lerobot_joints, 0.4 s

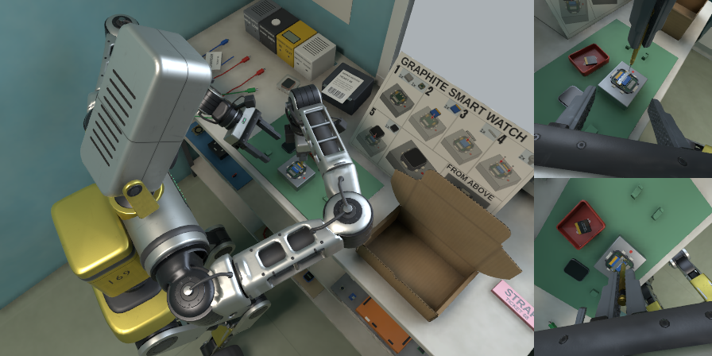R joints 98 11 -93 86 -82 89 -78, 436 16 128, 0 0 -100, -44 -90 0, 8. L joints 96 67 -113 138 -133 30 -140, 386 96 104, 47 -63 -61, -80 -60 0, 70. Torso joints 303. Base. Camera 90 -458 1017, 22 45 -86, 85 -52 -5
{"right_j1.pos": 98.1, "right_j2.pos": 10.7, "right_j3.pos": -92.6, "right_j4.pos": 86.1, "right_j5.pos": -81.9, "right_j6.pos": 89.4, "right_j7.pos": -78.4, "right_grip.pos": 8, "left_j1.pos": 96.1, "left_j2.pos": 66.7, "left_j3.pos": -113.2, "left_j4.pos": 138.2, "left_j5.pos": -133.1, "left_j6.pos": 29.6, "left_j7.pos": -140.1, "left_grip.pos": 64, "t1.pos": 302.7, "forward.pos": 0.0, "left.pos": 0.0, "turn_left.pos": 0.0}

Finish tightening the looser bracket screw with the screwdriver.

{"right_j1.pos": 96.4, "right_j2.pos": 10.5, "right_j3.pos": -90.3, "right_j4.pos": 85.9, "right_j5.pos": -83.7, "right_j6.pos": 91.2, "right_j7.pos": -127.4, "right_grip.pos": 0, "left_j1.pos": 96.1, "left_j2.pos": 66.7, "left_j3.pos": -113.2, "left_j4.pos": 138.2, "left_j5.pos": -133.2, "left_j6.pos": 29.6, "left_j7.pos": -140.1, "left_grip.pos": 64, "t1.pos": 302.7, "forward.pos": 0.0, "left.pos": -0.1, "turn_left.pos": 0.0}
